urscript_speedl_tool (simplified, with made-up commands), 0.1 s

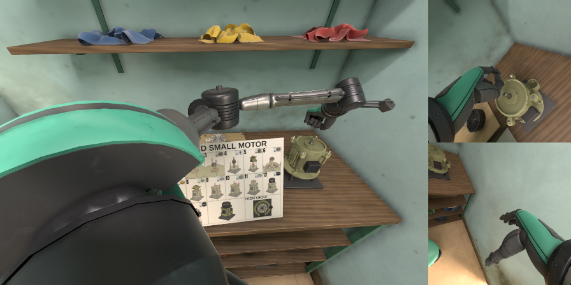R 420 105 -261, 0 100 0, 76 0 66, 96, tips 15 -12 123, 21 106 124, 4 106 125, -13 107 122, -28 104 102. L 387 348 476, 0 100 0, -28 0 -96, 0, tips 33 -78 94, 29 -110 121, 5 -40 64, -10 -38 59, -22 -37 55. Base. Head 57 39. Camera 586, 0 63 77, 100 1 0

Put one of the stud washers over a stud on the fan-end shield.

right: speedl(in_tool([0.000, 0.000, 0.000, 0.00, 0.00, 0.00]), a=5)
right: rq_move(0)
right: set_thumb([0.000, 0.000, 0.000])
right: set_index([0.000, 0.000, 0.000])
right: set_middle([0.000, 0.000, 0.000])
right: set_ring([0.000, 0.000, 0.000])
right: set_little([0.000, 0.000, 0.000])
left: speedl(in_tool([0.000, 0.000, 0.000, 0.00, 0.00, 0.00]), a=5)
left: rq_move(255)
left: set_thumb([0.000, 0.000, 0.000])
left: set_index([0.000, 0.000, 0.000])
left: set_middle([0.000, 0.000, 0.000])
left: set_ring([0.000, 0.000, 0.000])
left: set_little([0.000, 0.000, 0.000])
set_base([0.000, 0.000, 0.00])
set_head([0.00, 0.00])
